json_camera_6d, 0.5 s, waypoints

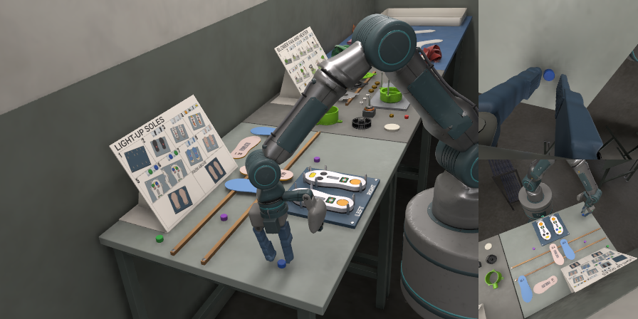R 118 241 1160, 26 88 39, 91 -8 -41, 30. Base. Camera 1594, -10 -88 -46
{"arm": {"position": [0.118, 0.241, 1.160], "rotation": [0.334, -0.465, 0.820, 0.906, -0.081, -0.415], "gripper": 0.030}, "base": [0.000, 0.000, 0.000]}

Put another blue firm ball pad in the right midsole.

{"arm": {"position": [0.115, 0.257, 1.171], "rotation": [0.334, -0.465, 0.820, 0.906, -0.082, -0.415], "gripper": 0.030}, "base": [0.000, 0.000, 0.000]}
